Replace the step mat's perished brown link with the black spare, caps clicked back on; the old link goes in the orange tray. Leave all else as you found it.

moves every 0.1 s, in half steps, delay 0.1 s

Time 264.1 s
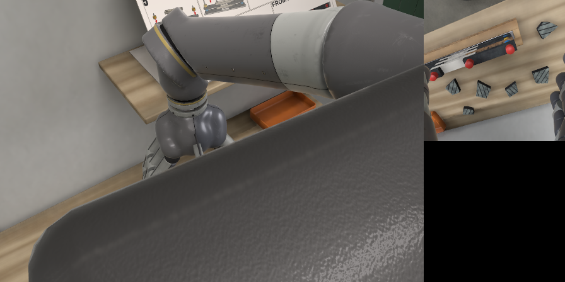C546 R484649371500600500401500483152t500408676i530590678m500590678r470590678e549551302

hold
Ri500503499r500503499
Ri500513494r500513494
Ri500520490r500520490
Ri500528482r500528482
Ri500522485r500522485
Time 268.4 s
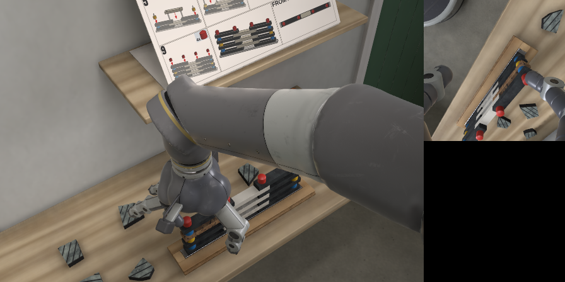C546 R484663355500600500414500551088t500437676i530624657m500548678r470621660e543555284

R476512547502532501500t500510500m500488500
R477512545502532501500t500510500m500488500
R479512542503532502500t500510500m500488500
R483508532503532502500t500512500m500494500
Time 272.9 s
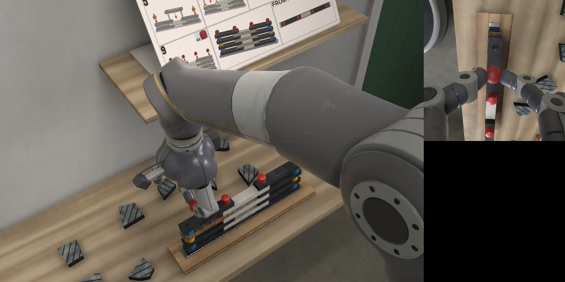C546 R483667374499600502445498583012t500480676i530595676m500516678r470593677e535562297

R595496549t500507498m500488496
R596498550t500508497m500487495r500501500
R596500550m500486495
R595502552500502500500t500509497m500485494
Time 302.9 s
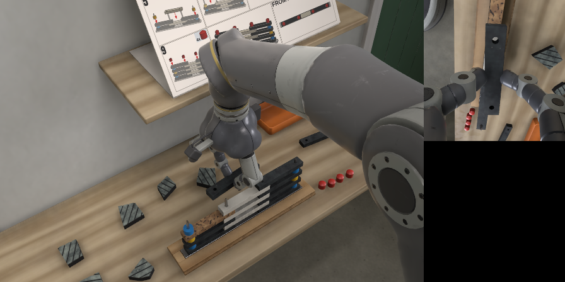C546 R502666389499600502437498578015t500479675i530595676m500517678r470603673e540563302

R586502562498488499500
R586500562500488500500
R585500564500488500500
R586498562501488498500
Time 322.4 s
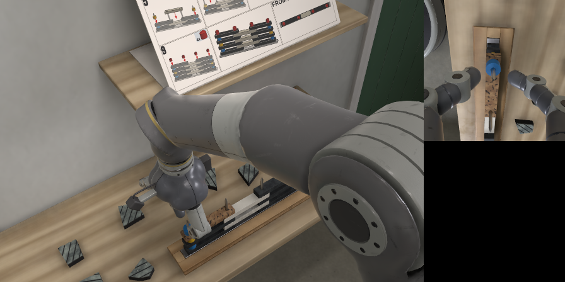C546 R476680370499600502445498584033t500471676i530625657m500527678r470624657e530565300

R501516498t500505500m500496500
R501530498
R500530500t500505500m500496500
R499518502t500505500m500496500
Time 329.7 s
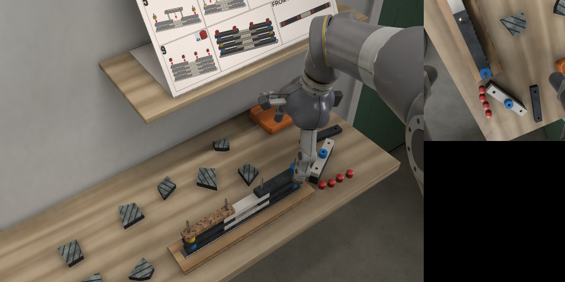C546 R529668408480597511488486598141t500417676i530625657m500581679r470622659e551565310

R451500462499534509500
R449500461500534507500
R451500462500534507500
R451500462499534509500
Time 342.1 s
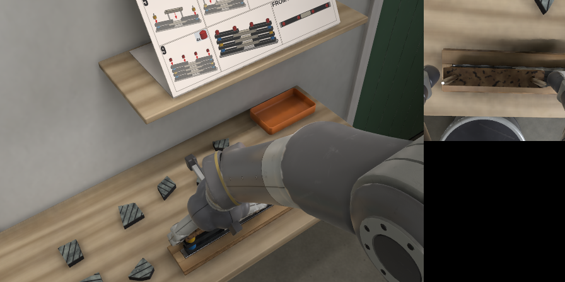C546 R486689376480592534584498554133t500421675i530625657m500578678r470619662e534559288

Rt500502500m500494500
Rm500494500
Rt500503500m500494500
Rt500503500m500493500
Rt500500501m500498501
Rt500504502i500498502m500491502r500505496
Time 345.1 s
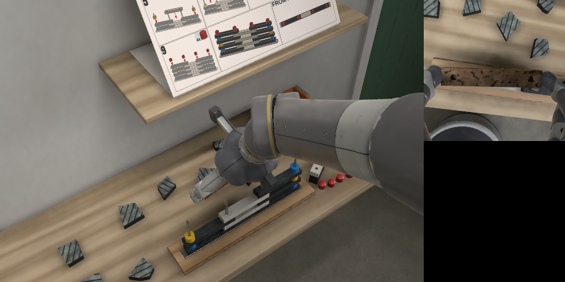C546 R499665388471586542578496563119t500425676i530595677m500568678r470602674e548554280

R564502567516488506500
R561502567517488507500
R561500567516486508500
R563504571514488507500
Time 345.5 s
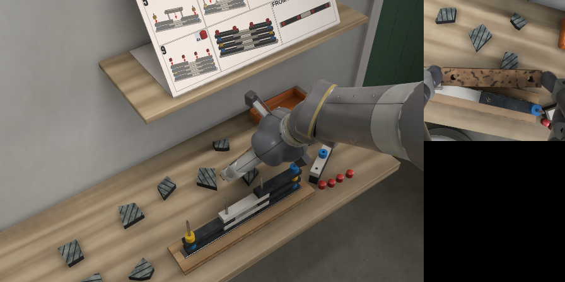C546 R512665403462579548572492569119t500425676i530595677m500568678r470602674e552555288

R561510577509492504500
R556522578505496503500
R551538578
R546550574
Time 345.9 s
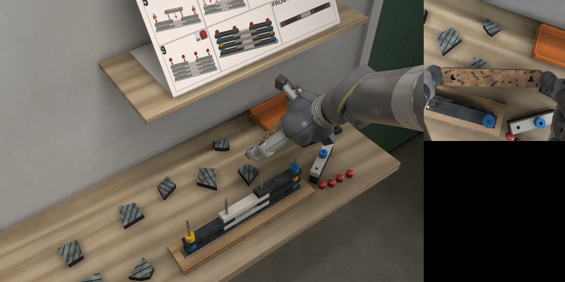C546 R526669420457575550568490573119t500425676i530595677m500568678r470602674e557560301

R543556572t500514502m500480501r500506496
R539560572
R538560573
R534556575
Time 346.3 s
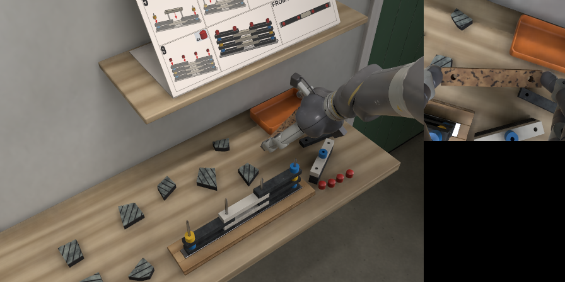C546 R535681437457575550568490573119t500425676i530595677m500568678r470602674e561571319

R533548584
R529536589
R524520593
R519506594
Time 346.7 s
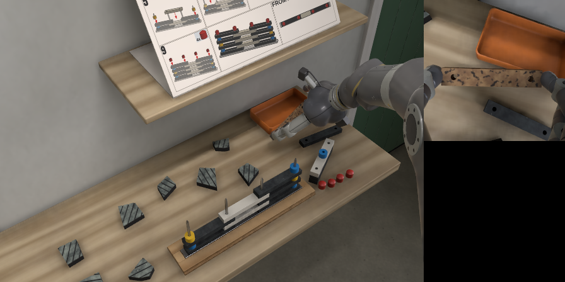C546 R542691456457575550568490573119t500425676i530595677m500568678r470603674e563587335

R510506589
R504512573
R500516546
R499516523
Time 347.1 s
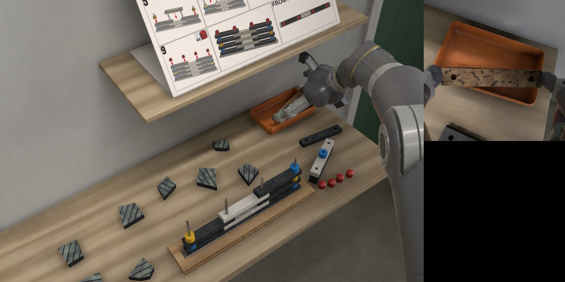C546 R545693473457575550568490573119t500425676i530595677m500568678r470603674e563605346

R497510508
hold
hold
hold
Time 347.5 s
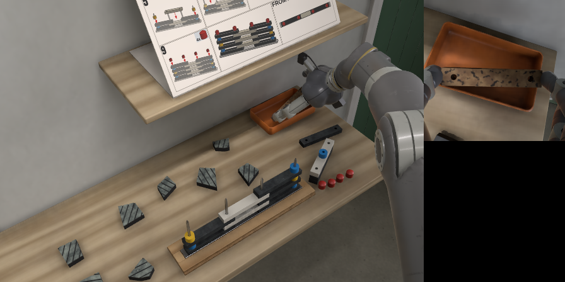C546 R545695475457575551568490573119t500425676i530595677m500568678r470603674e563609348

R499508504
R497516508
R491524513
R484526516
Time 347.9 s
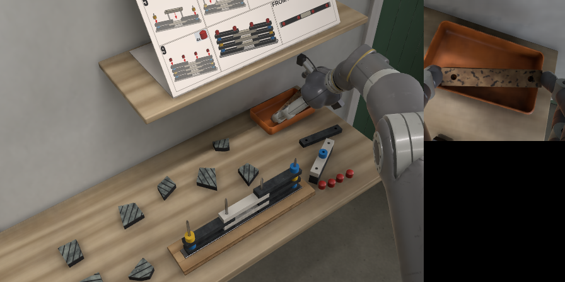C546 R544697477457575551568490573119t500425676i530595677m500568678r470603674e563611349

R487520513
R494510508
R498500503
hold
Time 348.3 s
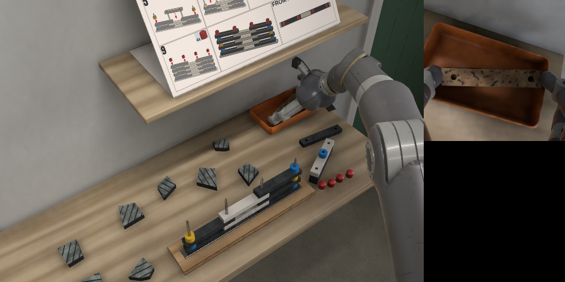C546 R542701479457575551568490573119t500425676i530595677m500568678r470603674e562616351

hold
R500500500
Rt500511502m500485501r500504497
R500502500t500504501m500495501r500502499
Rt500499500m500501500r500501500
Rt500498500m500502500
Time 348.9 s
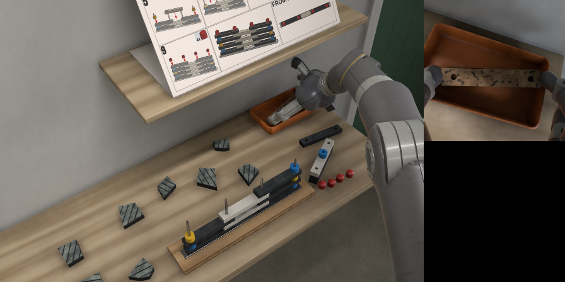C546 R542701479457575551568489572121t500425676i530595677m500569678r470602674e562617351

Rt500497500m500502500
Rr500499500
R501496498t500498500i500506497m500504500r500504498
R507486493i500517491m500506500r500513491
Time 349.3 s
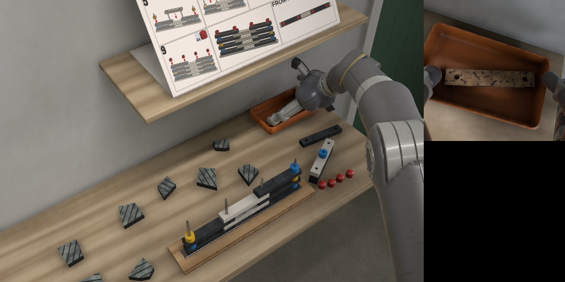C546 R542701479457575551568490572126t500422676i530595677m500571678r470602674e562617351

R512476486t500501500i500519489r500515490
R517468478t500501500i500516490r500512492
R521466473t500501500i500513490r500510492
R514478483t500499500i500511491
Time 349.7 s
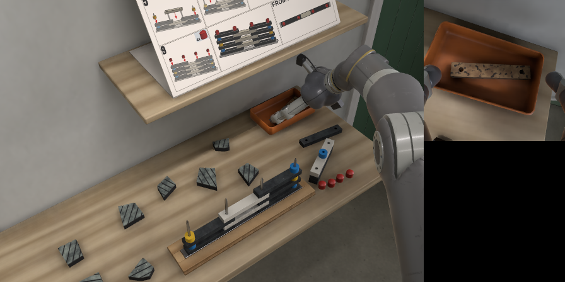C546 R545696475457575551568489572131t500422676i530614666m500576678r470617663e563610349

R506492494i500508493
Ri500505496r500505496
Rr500505496
hold
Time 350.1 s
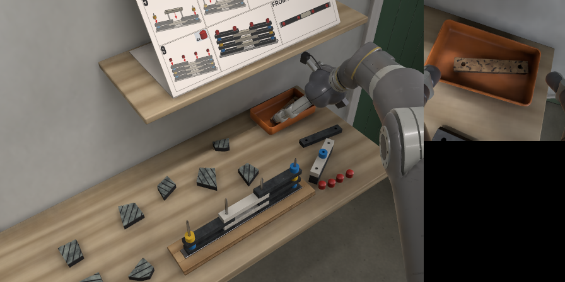C546 R546694474457575551568490572133t500421676i530625657m500577678r470622659e564607347

hold
R506492492495506497500t500496500m500504500
R513482480491514496500r500502498e473472487
R522482467486518496500e467464481
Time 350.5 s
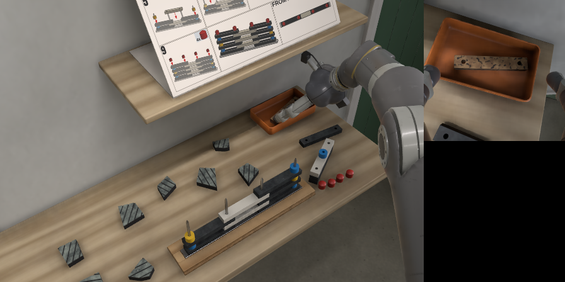C546 R547693473460577550570491570136t500419676i530625657m500579678r470623659e563606347

R531494458483522493500m500501500
R536502454481524492500r500503497
R534506453481524492500
R533512455479522491500
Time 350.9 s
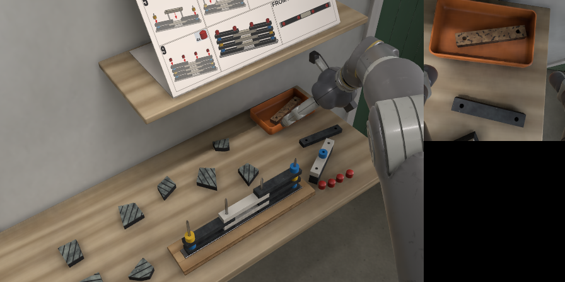C546 R554691463472584546581495558141t500417676i530625657m500581678r470623659e556597342

R531518458479522491500
R524526468483520493500
R517530478486516496500
R509530489491510496500
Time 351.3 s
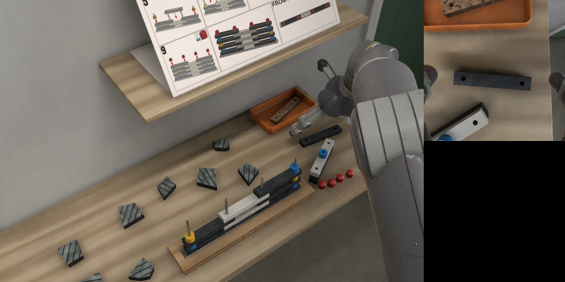C546 R561696455483591538589498545141t500417676i530625657m500581678r470623659e550595340

R502524497495504497500
hold
R500504500
hold
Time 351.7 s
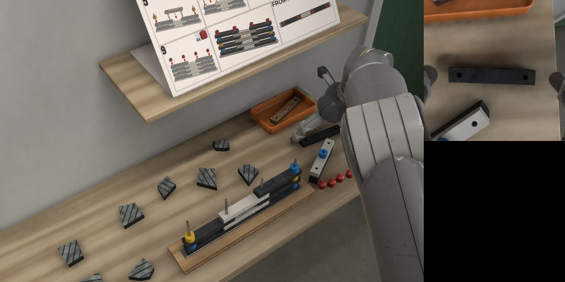C546 R561700454485592536591498542141t500417676i530625657m500581678r470623659e548598341

hold
R499516497t500505500m500496500r500502498
R501530496m500495500
R499530497t500505500
R498518499t500503500m500496500
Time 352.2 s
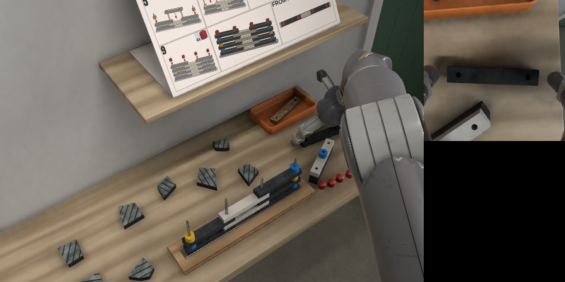C546 R561704453486592536591498542134t500420676i530625657m500577678r470622660e548599342

R500508500m500496500
R500504500t500502500m500496500
Rt500503500m500496500
Rt500504500m500495500
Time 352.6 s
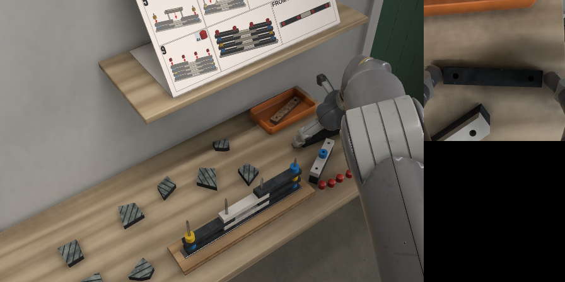C546 R561706453485592536591499542127t500422676i530625657m500573678r470621660e548600343

Rt500505500
Rt500505500m500495500
Rt500502501m500497501
Rt500506502i500498502m500491501r500501499
Rt500510502i500494505m500485501r500497503
Rt500512502i500491508m500484501r500493506
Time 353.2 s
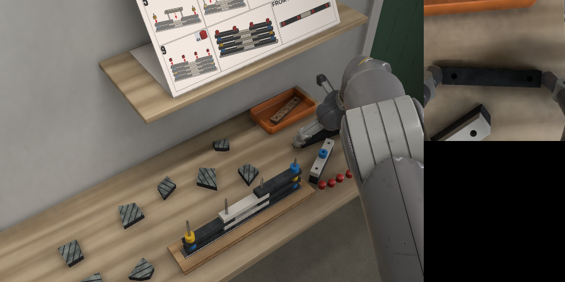C546 R561706453485592536591499542122t500424676i530624657m500569678r470621660e548600343

R500500500t500513502i500492507m500483501r500492506
R500484500i500492506r500492506
R499462497i500492506r500493505
R493438486i500494504m500483501r500493504
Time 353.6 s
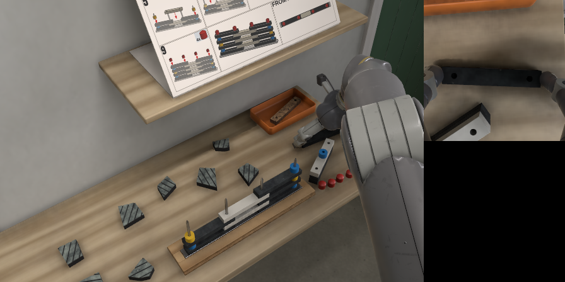C546 R561705453485592536591499542120t500425676i530615666m500568678r470613667e548599342

R486428467500498500500
R477444437500496500500r500496503
R467462416500496500500i500497502r500493504
R462456412i500495503r500494503
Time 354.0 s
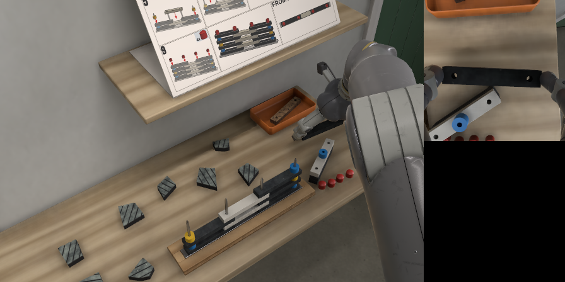C546 R558692445485592536590498543120t500425676i530608670m500568678r470606671e546587333

R462440420498496499500r500502499
R464430428
R462428431497496501500
R457436428497496501500t500512501i500498501
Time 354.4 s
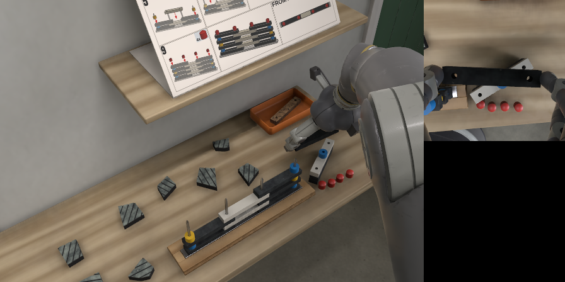C546 R550679427484592537589497545120t500425676i530603673m500568678r470602674e543571316

R450452423497496501500
R441474419497496501500
R434492419
R427500422498496499500i500498501m500482501
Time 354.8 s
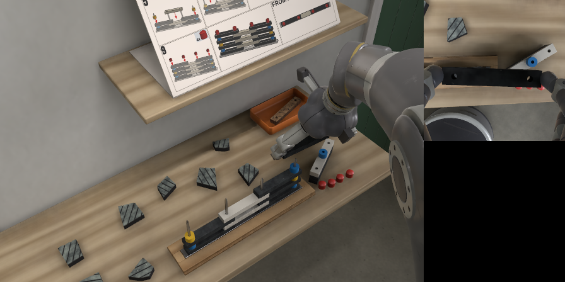C546 R539669410483592536588498548119t500425676i530602674m500568678r470606672e543560298

R423500424
R418500428497496501500
R414500435497496501500
R411500443498496499500
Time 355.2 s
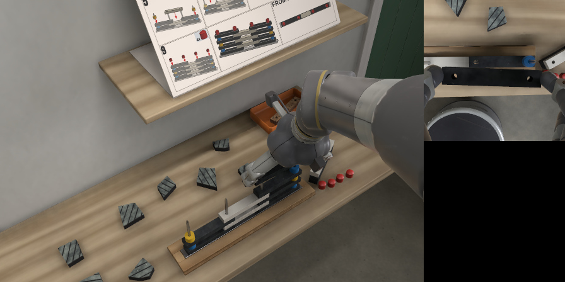C546 R522669393482592535587498550119t500425676i530600674m500568678r470606672e544555284

R406500447498496499500
R404500453499496502500
R404500460499496502500
R417510469e466506494
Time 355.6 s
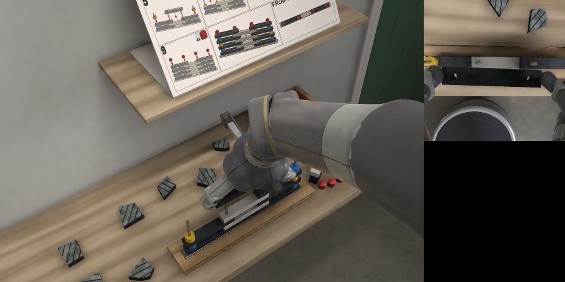C546 R501669381481592534585498552119t500425676i530600674m500568678r470606672e543554278

R433520477500496500500
R462524489
R488522497
R498514499499500502500
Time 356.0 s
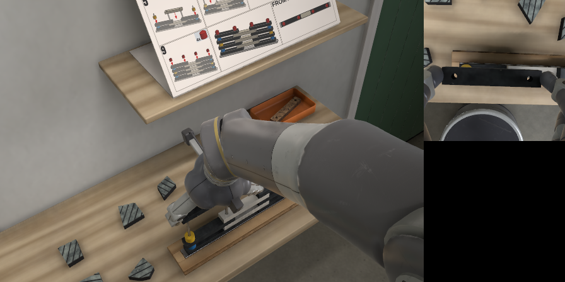C546 R487673376481592534584497554119t500425676i530600674m500568678r470606672e536556277

hold
hold
hold
hold
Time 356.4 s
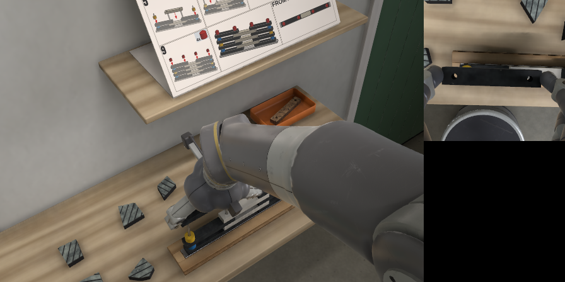C546 R486674376480592534584498554119t500425676i530600674m500568678r470606672e535556278

R502500501
R502504501
R500508500
R500510500
R500510500
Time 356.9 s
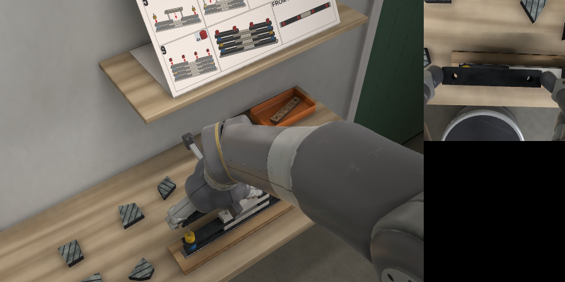C546 R486675376480592534584498554119t500425676i530600674m500568678r470606672e534556278

R500510500
R500510500
R500510500
R500510500
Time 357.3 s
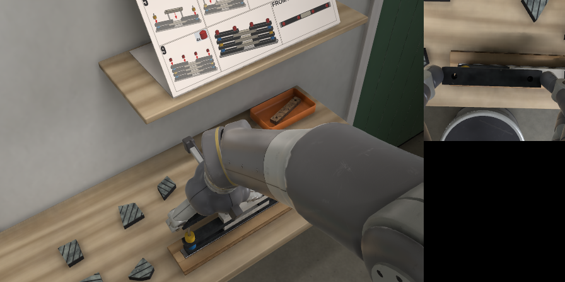C546 R486678376480592534584498554119t500425676i530600674m500568678r470606672e533557279

R500512500
R500512500
R500510500
R500508500
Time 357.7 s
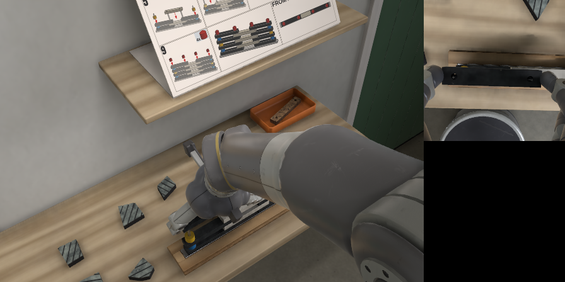C546 R486680376480592533584498554119t500425676i530600674m500568678r470606672e532557281

R500510500
R500512500
R500512500
R500510500
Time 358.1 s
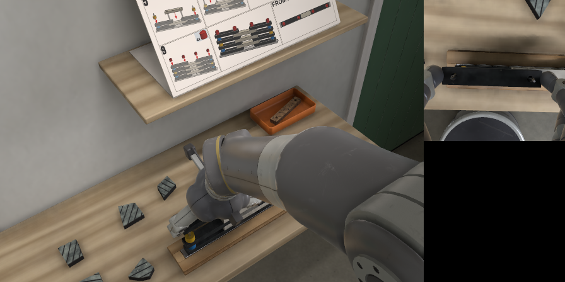C546 R486682376480592534584498554119t500425676i530600674m500568678r470606672e531558282

R500510500
R500510500
R500510500
R500508500
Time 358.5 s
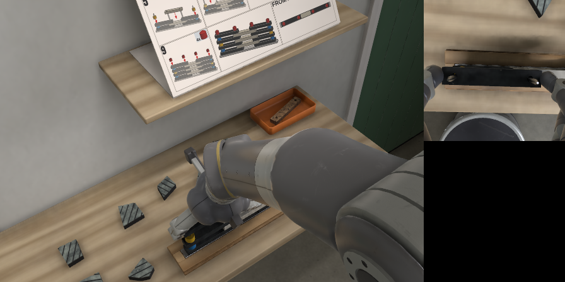C546 R486685376480592533584498554119t500425676i530600674m500568678r470606672e530559283

R500510500
R500510500
R500510500
R500510500
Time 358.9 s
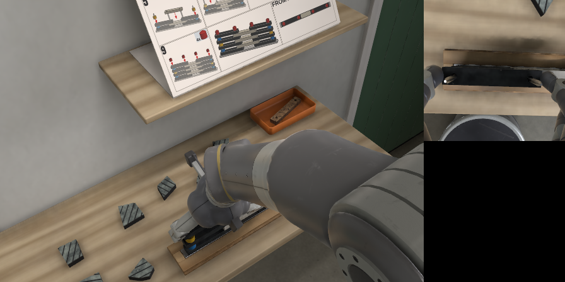C546 R486687376480592534584498554119t500425676i530600674m500568678r470606672e529559284

R500508500
R500504500
hold
hold
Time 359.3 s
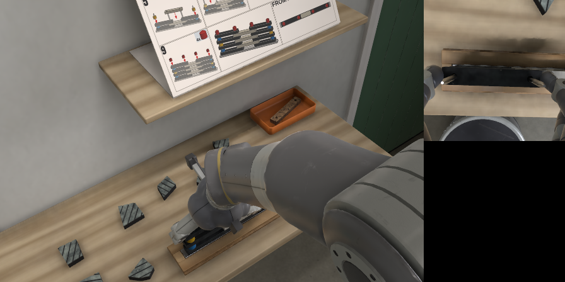C546 R486689376480592534584498554120t500425676i530600674m500568678r470606672e529560285

hold
R500500500t500506501m500491501r500501499
R500498500t500501500m500500501r500501500
Rt500498500m500501500
Rt500497500m500502500r500501499
Rt500496501m500503500
R500496500t500496501m500503500r500499501
